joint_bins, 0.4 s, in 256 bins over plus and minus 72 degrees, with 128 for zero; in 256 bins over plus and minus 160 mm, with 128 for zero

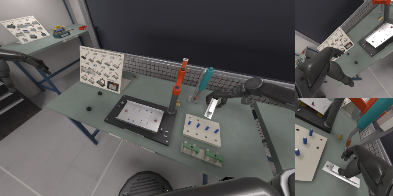R joints 75 80 -94 78 128 -49 -66, 432 -490 88, 0 1 -100, 72 70 1, 35, tips 15 22 125, 24 72 126, 7 71 125, -10 40 66, -21 39 59. L joints 83 70 -50 97 97 -86 -8, 450 361 372, 0 0 -100, -82 57 0, 96, tips 15 12 123, 21 -106 124, 4 -106 125, -13 -107 122, -28 -104 102. Torso joints 373. Base. Head -9 47. Camera 71 -13 615, 67 -11 -73, -15 -99 0

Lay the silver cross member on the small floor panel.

125 111 129 87 143 113 105 93 128 128 128 128 128 128 128 128 128 128 128 128 128 128 128 128 128 128 128 128 128 128 255 128 128 128 128 128 128 128 128 128 128 128 128 128 128 128 129 128 128 128 128 128
